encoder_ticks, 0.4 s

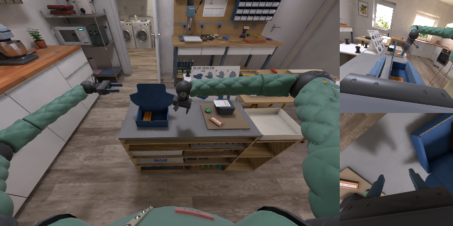R joints 88 40 -101 117 -110 79 -82, 701 -96 888, 21 -3 -98, 31 95 4, 67. L joints 48 56 -50 85 157 -72 91, 812 323 1007, -4 -100 0, -100 4 0, 56. Torso joints 667. Base. Camera 145 0 1428, 70 -2 -71, -3 -100 0
3044,2504,900,3377,795,2946,1119,67,2597,2681,1484,3011,3833,1233,3088,56,667,0,0,2048

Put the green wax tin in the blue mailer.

3039,2573,910,3326,810,2969,1189,67,2597,2681,1484,3011,3833,1233,3088,56,667,0,0,2048
